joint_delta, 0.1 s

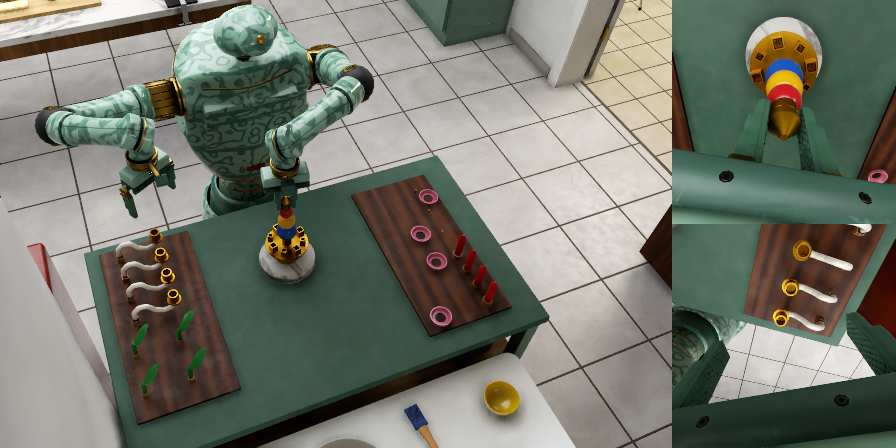R joints 142 62 -101 104 -121 141 -41, 443 -336 302, 0 -1 -100, 50 -86 1, 110. L joints 132 1 -104 67 -93 109 -161, 526 -28 249, 0 0 -100, 14 99 0, 26. Torso joints 239. Base. Camera 1548 -369 1509, -57 27 -78, 38 92 4

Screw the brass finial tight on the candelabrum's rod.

L498500503502497501760515 B500500500
